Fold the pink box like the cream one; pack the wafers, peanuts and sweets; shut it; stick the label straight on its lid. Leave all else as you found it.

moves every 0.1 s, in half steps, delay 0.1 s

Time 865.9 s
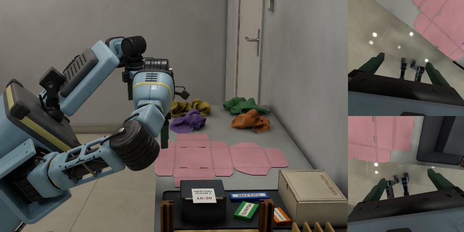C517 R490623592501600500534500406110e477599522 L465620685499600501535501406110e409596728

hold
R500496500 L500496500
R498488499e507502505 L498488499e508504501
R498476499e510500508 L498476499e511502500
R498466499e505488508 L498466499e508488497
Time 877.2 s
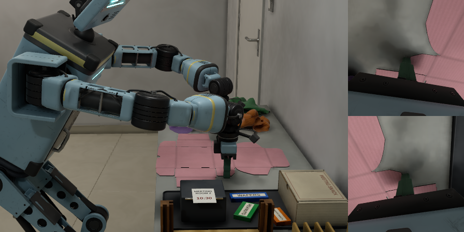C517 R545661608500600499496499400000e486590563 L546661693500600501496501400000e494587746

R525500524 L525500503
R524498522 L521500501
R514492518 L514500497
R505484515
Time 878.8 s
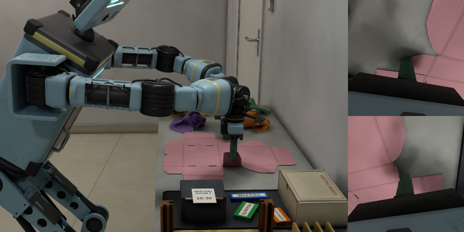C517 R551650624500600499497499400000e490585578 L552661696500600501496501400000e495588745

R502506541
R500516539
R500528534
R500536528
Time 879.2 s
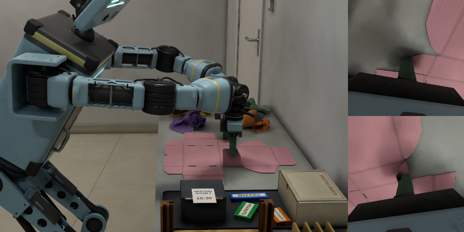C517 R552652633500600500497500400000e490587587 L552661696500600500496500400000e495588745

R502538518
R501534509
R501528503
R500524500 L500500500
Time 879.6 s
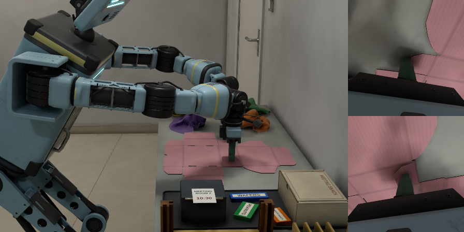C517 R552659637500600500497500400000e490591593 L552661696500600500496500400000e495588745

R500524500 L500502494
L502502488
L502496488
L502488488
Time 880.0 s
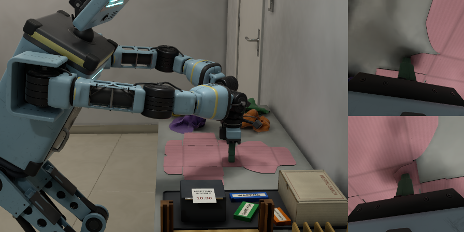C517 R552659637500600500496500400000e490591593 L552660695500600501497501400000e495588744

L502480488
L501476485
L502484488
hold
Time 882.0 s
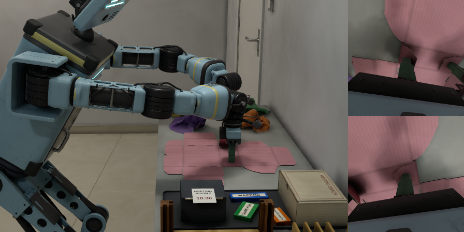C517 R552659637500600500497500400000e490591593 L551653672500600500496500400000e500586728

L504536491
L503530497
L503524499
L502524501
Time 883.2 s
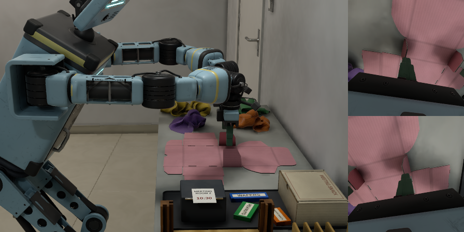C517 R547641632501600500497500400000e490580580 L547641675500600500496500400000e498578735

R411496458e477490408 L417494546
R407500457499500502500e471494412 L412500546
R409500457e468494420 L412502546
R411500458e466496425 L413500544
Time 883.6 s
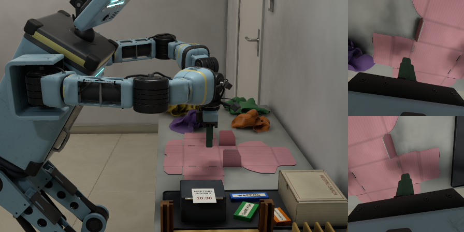C517 R529640623501600500497500400000e485577559 L529640685500600500496500400000e492576753

R410502460e467498434 L413500544
R414510461e467502440 L418508542
R424520465e468508449 L426520538
R445534475 L447536527
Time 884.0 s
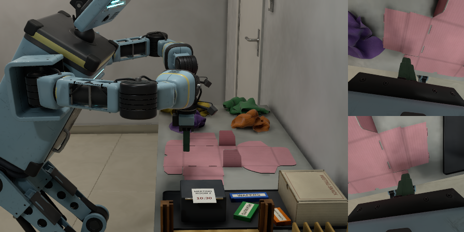C517 R512640615501600500497500400000e478577544 L513640694500600500496500400000e483576767

R468550488 L471550515
R485552494 L485552507
R493540497 L493540502
R494522498 L497522501
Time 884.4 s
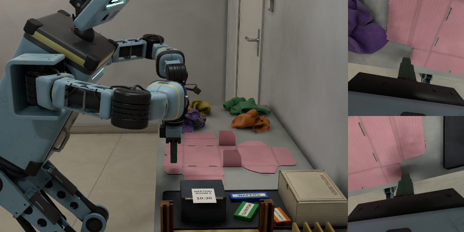C517 R502649611500600500497500400000e474582540 L503649699500600500496500400000e479580772

R498508499
hold
L500500500
hold
hold
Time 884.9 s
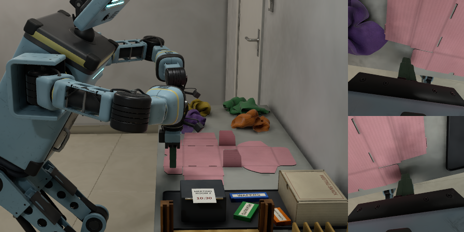C517 R501652611500600500497500400000e474583539 L502652699500600500496500400000e479581772

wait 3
R499524502 L497524497
R499546502 L493546495500498500500
R500540500 L495542496
R502520501 L498522499
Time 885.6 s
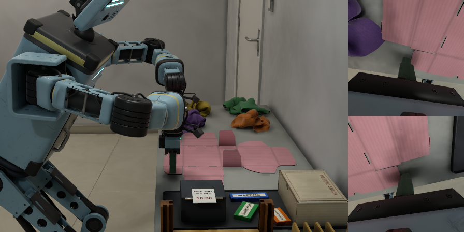C517 R501658611500600500497500400000e474586540 L501658699499600500497500400000e479584771

R500512500e503498503 L500512500
R499510502 L499510497e503500497
R501506513 L499508487e511498489
R500502522 L500500477
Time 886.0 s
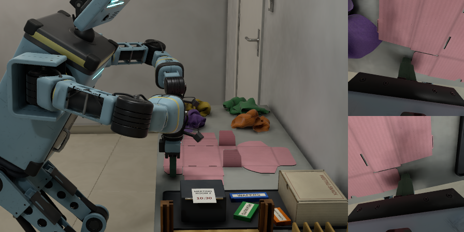C517 R501661611500600500497500400000e475587541 L501661698500600500497500400000e480586770

R500500517 L500492483
L501484485
L499478485
L500474483
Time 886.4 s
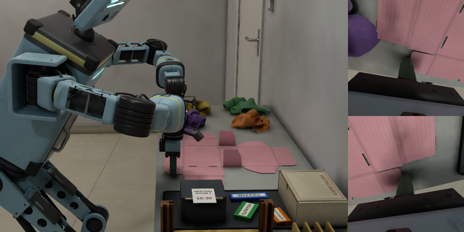C517 R501661613500600498496498400000e476587543 L501659697499600502498502400000e482585768

L499474480
L498476476
R501500509 L498480471
R500500506 L497484467
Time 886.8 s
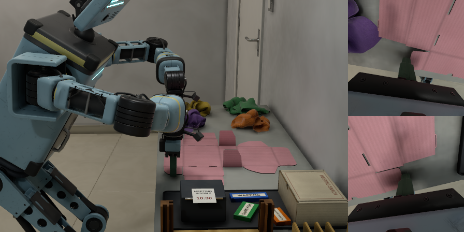C517 R501661613500600498496498400000e476587543 L501653695500600502497502400000e482583767

R500500504 L499488463
R501500503 L499492457494502500500
R500500504 L498500450
L497508445e526504460
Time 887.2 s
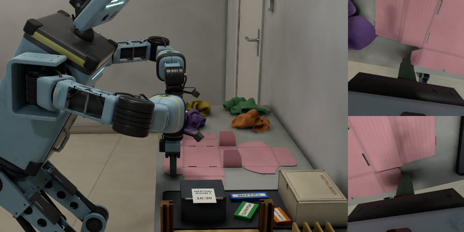C517 R501661612500600499496498400000e476587542 L501648689500600501497501400000e485581764

L500506449e526498460
L500498455
L498506459
L500516461
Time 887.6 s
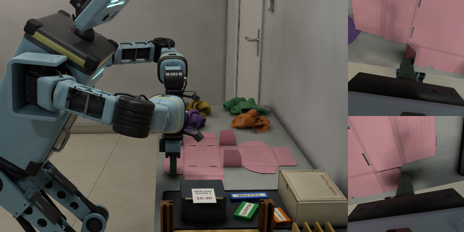C517 R501661613500600500497500400000e476587542 L501650678500600500497500400000e491581755

L500528466
L500534472
L500536483
L500534489
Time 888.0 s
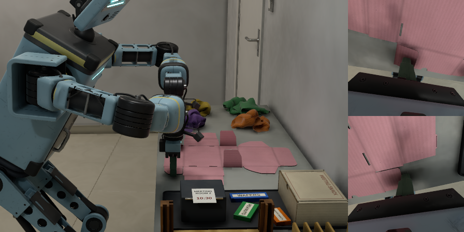C517 R501661613500600500497500400000e475587542 L501656671500600500497500400000e494585748

L500530496
L500524500
R500502506 L500526500
R500500511
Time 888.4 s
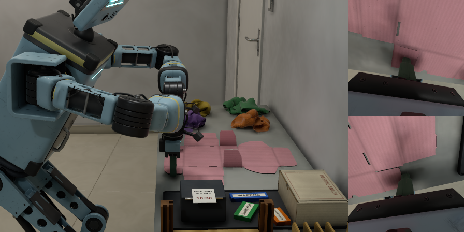C517 R501661613500600500497500400000e475587542 L501659671500600500497500400000e494587746

R502494511
R500486511
R501480513
R501476515
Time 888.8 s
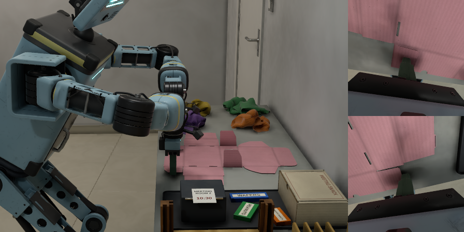C517 R501659613500600499496499400000e476587543 L501659671500600500497500400000e494587746

R502474518
R500476522
R501480526
R502486529
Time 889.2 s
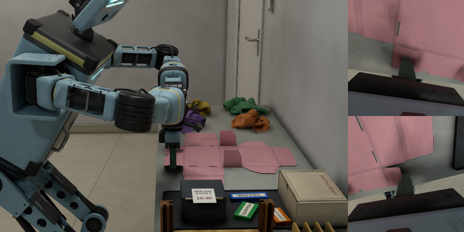C517 R501654614500600499496499400000e477584544 L501659671500600500497500400000e494587746

R502494524
hold
hold
hold
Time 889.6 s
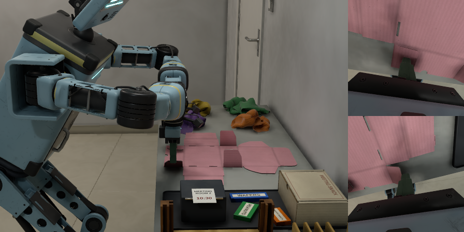C517 R501651617500600498496498400000e478583545 L501659671500600500497500400000e494588746

R502504524
R501500537
R502500550
R502506552
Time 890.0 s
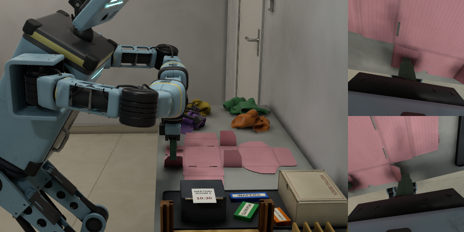C517 R501650621500600499497499400000e479582547 L501659670500600500497500400000e494587746

R504498546e519496539
R503500542e519494541
R504508540
R504518540
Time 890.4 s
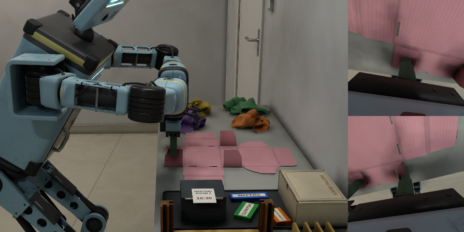C517 R501650631500600500497500400000e484583556 L501659670500600499497499400000e494588746

R504530534
R503536527
R503538516
R503536510
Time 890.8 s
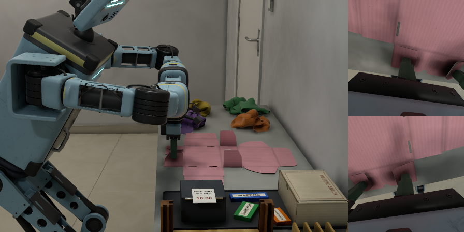C517 R502655638500600500497500400000e486586563 L501659670500600499497499400000e494588746

R503530503
R502524501
R502524501
R502518501 L499520502502502501500
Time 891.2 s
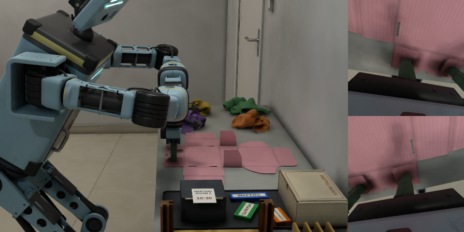C517 R502659639500600500497500400000e486589564 L501659670500600500497500400000e494588746

R502494505 L499492508502516501500e500484506
R503466510 L501458515502530501500e496464516
R502440511 L501426520500536500500e492454522
R502430511 L497418518500538500500e490452526
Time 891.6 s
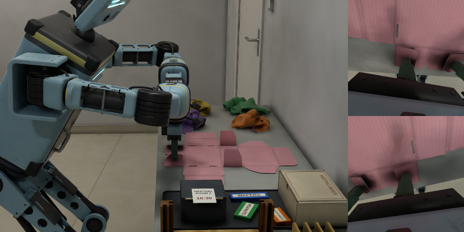C517 R502656640500600500497500400000e487587565 L501655672500600500486500401000e494584748

R517438513506500500500 L499438515500538500500e492464516
R535448515513500500500 L502460511500536500540
R552466515518500498500 L503478510500536500540
R558486516522500500500 L499492508502536501540
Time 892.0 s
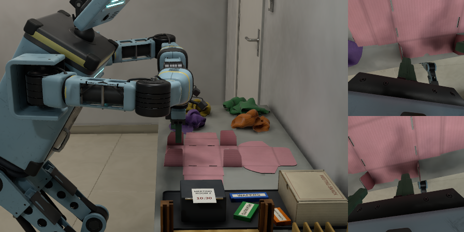C517 R507642643500600506497506400000e487581565 L501641676500600500456500410006e492576752

R565498516523500500500e497516492 L500496506502536501540
R566500516526500499500e498516495 L500496504500536500540
R564502518526500499500 L500498504500536500540
R564504518524500498500 L500500506500536500530
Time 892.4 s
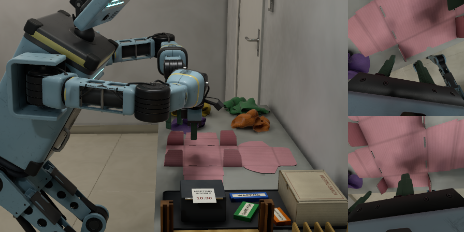C517 R521641646500597524497524403000e487584564 L501640677500600500433500426064e491576753

R560506523524500498500 L500500506500536500500
R553508529524500498500 L500500506500536500500
R543516538526500499500 L500500506500538500500e497494501
R534522545524500498500 L500502506500538500500
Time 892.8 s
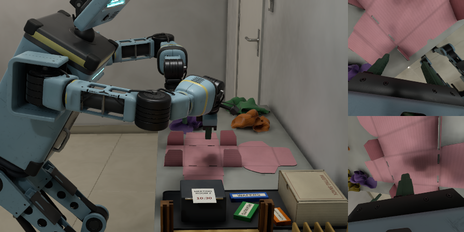C517 R534642652501591541497541409000e487590566 L501640678500600500415500447087e491576755

R521526551522500498500 L500502504500536500500
R513528552520500499500 L500504504500536500500
R508524548517502500500 L500504504501536498500
R505522544515502499500 L500510506501536498500
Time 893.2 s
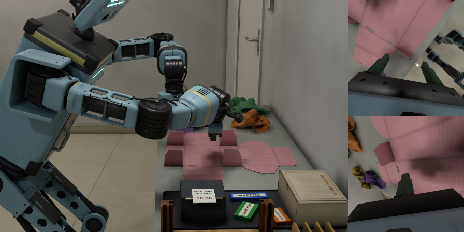C517 R538648662501584555498555416000e487598573 L501640679500600500404500472087e490576756

R505520538513500499500e500520522 L500530504502534501500
R505518532511500500500 L501550503502530501500
R505514526509500499500 L500554500500524500500e503520497
R503510520507500498500 L500544500500520500500
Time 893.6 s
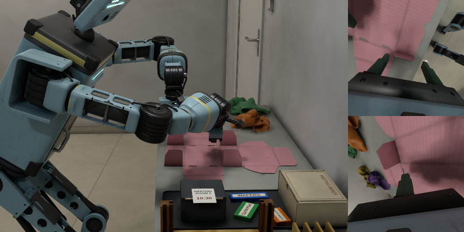C517 R539652670502578562497562422000e487603578 L501648680500600500400500496087e490579756

R500506511 L500524500
hold
hold
hold
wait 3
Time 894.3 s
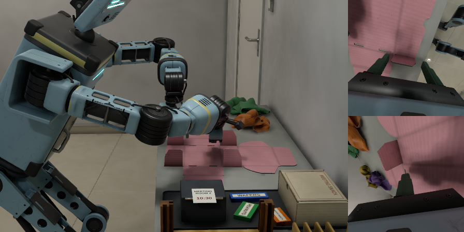C517 R539653672502577564498564423000e486605580 L501652680500600500400500503087e491581755

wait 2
R505520504500502500500 L506504502500502500500
R508538507502504501500 L511508504
R506550507 L512510507500502500500
R504548501 L512510507500502500500
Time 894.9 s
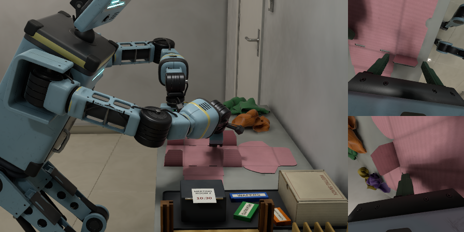C517 R540658673503576565496565424000e486607581 L502653681500600500400500504087e491582755

R498536499 L514506503
L519500501
R499532497495500502500 L522492500
L519486501
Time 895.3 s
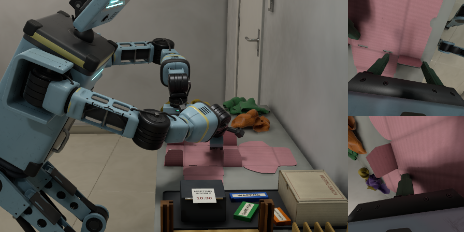C517 R540660673504575566497566425000e485610582 L505653681500600500400500504087e490582755

L519482501
L524480498
L530480499
L536480501
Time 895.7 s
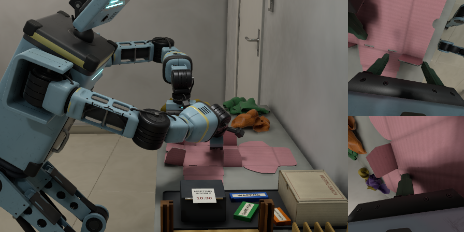C517 R540660673504575566497566425000e485610582 L508649681499600500400499505088e491581755

L540484500
L543488499
L545490500
L547494501
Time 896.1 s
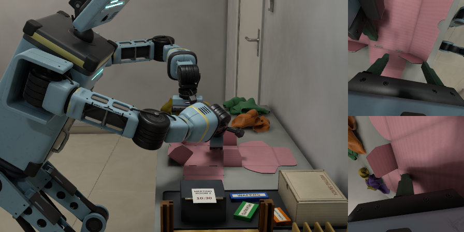C517 R540660673504575566497566425000e485610582 L514645680498600500400498505088e492579753

L547500501e504492491
L545506500
L542512501
L538516501
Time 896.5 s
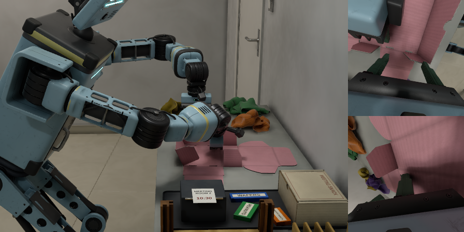C517 R540660673504575566497566425000e485609583 L522643680499600500400499505087e493577751

L533520502
L527522502
L519522501
R499528497 L508522501
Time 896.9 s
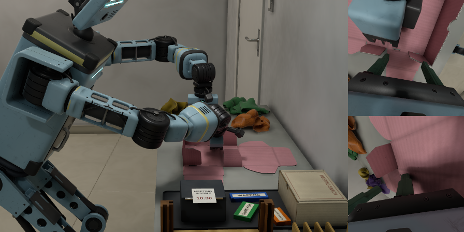C517 R540660673504575566497566425000e485609583 L528644679499600500400499504087e494578748

R499506497
R496480494
R483450477506500502500
R471426459517500500500e493488412
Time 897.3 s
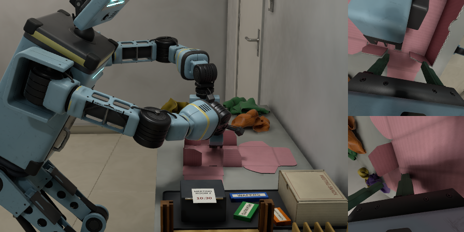C517 R540657673503576565496565424000e485608582 L529644679498600500400498504086e494579748

R456422458522500498500e484492402
R444426473523500500500e477498414
R435436491522498500500e476502433 L499518502
R431452502517498500500
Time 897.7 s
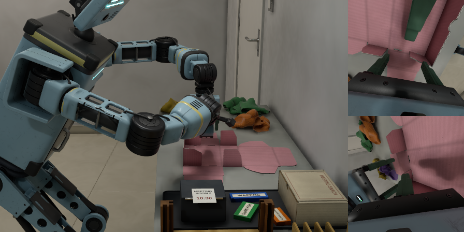C517 R529640665504564577497577436000e482606563 L529644679498600500400498505086e494579748

R434476516511500500500
R443498528
R455510528
R466510523
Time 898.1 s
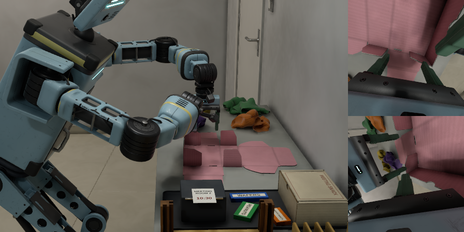C517 R516636669504559581497581441000e478607556 L529644679498600500400498505086e494579748

R482506513
hold
R500502500
hold
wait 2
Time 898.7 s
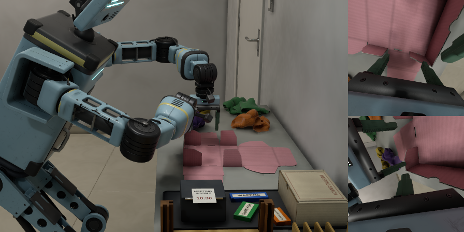C517 R512637671504559581497581441000e478608557 L529644679498600500400498504086e494579748

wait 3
R502516505
R503534510
R503548508e496520509
R501550503e494520504 L501512503
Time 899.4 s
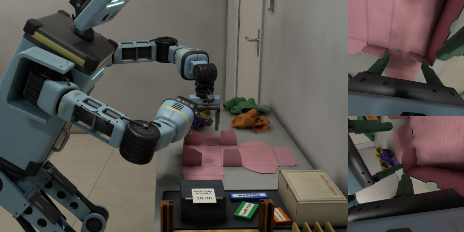C517 R512640672504559581497581441000e478610558 L529644679498600500400498504086e494579748

R500542500 L516486502e501486496
R500540500 L538458501501502498500e506472485
L571460499e512480468
L591490498e518502451
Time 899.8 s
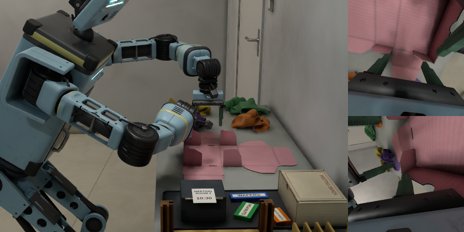C517 R513642673505556583498583444000e477612558 L534639679499600500400499505087e495576746

L587522496e518516447
L572542497
L543554499
L516562502
